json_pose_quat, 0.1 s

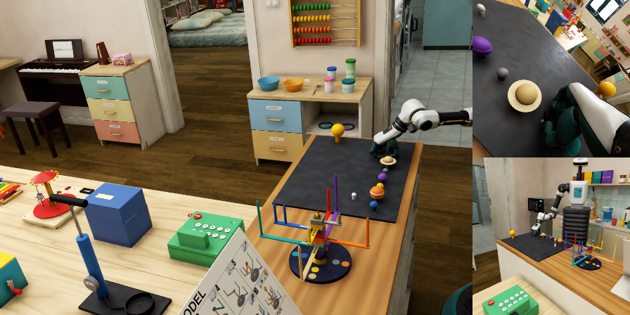R 424 -357 6, 1 0 -100, 97 -26 1, 17, tips 16 20 106, 18 60 108, 6 43 73, -10 40 65, -21 40 59. Base. Camera 1012 1135 894, -1 -89 -46, -99 8 -13
{"arm": {"position": [0.424, -0.357, 0.006], "rotation": [0.000, 0.794, 0.608, 0.004], "gripper": 0.017, "thumb": [0.016, 0.020, 0.106], "index": [0.018, 0.060, 0.108], "middle": [0.006, 0.043, 0.073], "ring": [-0.010, 0.040, 0.065], "little": [-0.021, 0.040, 0.059]}, "base": [0.000, 0.000, 0.000]}

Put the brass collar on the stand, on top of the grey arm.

{"arm": {"position": [0.424, -0.357, 0.005], "gripper": 0.013, "thumb": [0.016, 0.022, 0.106], "index": [0.019, 0.058, 0.107], "middle": [0.006, 0.043, 0.070], "ring": [-0.010, 0.040, 0.062], "little": [-0.020, 0.039, 0.056]}}
